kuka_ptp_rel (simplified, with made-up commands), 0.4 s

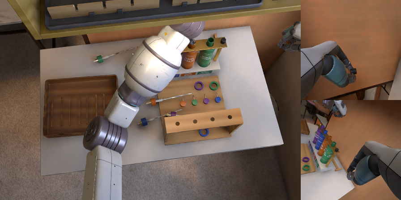R joints 110 79 -92 93 126 -40 -47, 738 -470 269, 23 20 -95, 71 64 31, 0, tips 20 50 152, 26 66 155, 9 54 86. L joints 82 1 -42 81 -19 -97 -10, 909 37 337, 27 78 -56, -95 32 -1, 1, tips 22 -43 153, 24 -74 154, 9 -55 79. Torso joints 481. Base. Camera 263 77 1195, 33 -4 -94, -13 -99 0

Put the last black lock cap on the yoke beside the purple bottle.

R: PTP_REL {A1 -0.05, A2 -0.12, A3 -0.02, A4 -0.17, A5 0.07, A6 -0.02, A7 -0.08}
R: GRIP(0.2)
L: PTP_REL {A1 -8.51, A2 2.66, A3 -2.60, A4 8.88, A5 -3.73, A6 -2.50, A7 2.90}
L: GRIP(0.0)
